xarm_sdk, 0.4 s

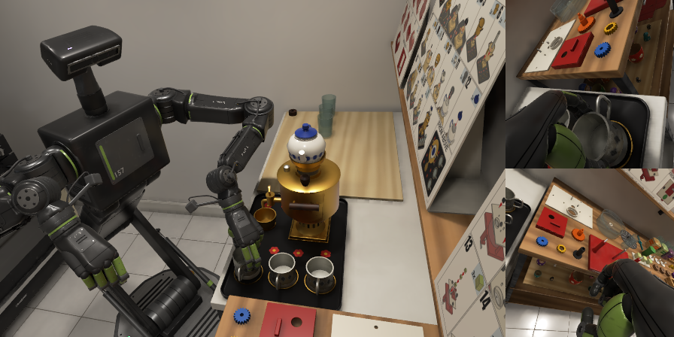R 392 -301 256, 0 0 -100, 100 0 0, 8, tips 17 31 106, 18 64 108, 7 43 74, -10 41 66, -22 39 60. L 480 2 73, -1 1 -100, -90 43 1, 63, tips 15 -7 124, 24 -85 125, 7 -86 125, -10 -43 56, -22 -42 51. Base. Camera 959 -502 827, -52 64 -56, 82 56 -12
right.set_servo_cartesian([391.8, -300.8, 256.5, -179.8, 0.0, 90.2])
right.set_gripper_position(66)
right.move_thumb(17.5, 30.8, 106.2)
right.move_index(17.6, 63.6, 107.8)
right.move_middle(6.6, 43.0, 73.9)
right.move_ring(-10.2, 40.5, 66.1)
right.move_little(-21.7, 38.8, 59.5)
left.set_servo_cartesian([479.9, 2.0, 72.6, 179.5, 0.2, -115.2])
left.set_gripper_position(561)
left.move_thumb(15.4, -7.0, 124.2)
left.move_index(24.1, -85.1, 125.3)
left.move_middle(6.6, -85.5, 125.5)
left.move_ring(-9.9, -43.0, 56.1)
left.move_little(-22.0, -41.8, 50.8)
base.move(0.0, 0.0, 0.0)

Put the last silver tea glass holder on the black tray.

right.set_servo_cartesian([391.7, -300.6, 256.5, -179.8, 0.0, 90.2])
right.set_gripper_position(68)
right.move_thumb(16.8, 30.7, 106.9)
right.move_index(17.6, 63.5, 107.7)
right.move_middle(6.6, 43.0, 74.1)
right.move_ring(-10.2, 40.6, 66.3)
right.move_little(-21.5, 38.8, 59.5)
left.set_servo_cartesian([479.8, 1.3, 56.3, 180.2, 1.6, -115.2])
left.set_gripper_position(428)
left.move_thumb(15.8, -24.8, 122.7)
left.move_index(23.6, -76.7, 125.6)
left.move_middle(6.3, -75.9, 124.2)
left.move_ring(-10.0, -43.3, 56.0)
left.move_little(-21.4, -41.8, 51.5)
